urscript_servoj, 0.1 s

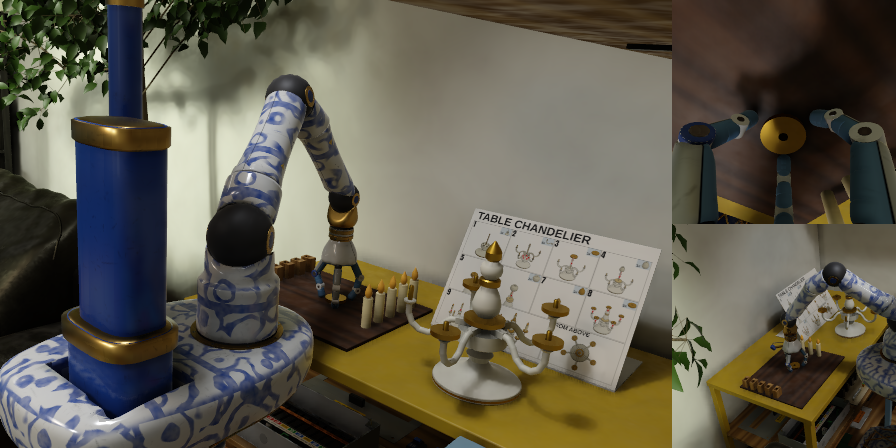R joints -31 44 -17 100 19 39 86, 516 153 24, 0 0 -100, 13 -99 0, 67, tips 0 -41 146, 36 20 146, -36 21 146. Torso joints 508. Base. Camera -631 -772 582, 75 62 -25, 65 -76 7
servoj([-0.5464, 0.7725, -0.2977, 1.7406, 0.3327, 0.6779, 1.5045])
rq_move(135)
set_thumb([0.000, -0.041, 0.146])
set_index([0.036, 0.020, 0.146])
set_middle([-0.036, 0.021, 0.146])
set_torso([0.508])
set_base([0.000, 0.000, 0.0000])

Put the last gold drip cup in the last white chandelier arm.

servoj([-0.5472, 0.7708, -0.2977, 1.7438, 0.3329, 0.6755, 1.5048])
rq_move(140)
set_thumb([0.000, -0.039, 0.146])
set_index([0.034, 0.019, 0.146])
set_middle([-0.034, 0.020, 0.146])
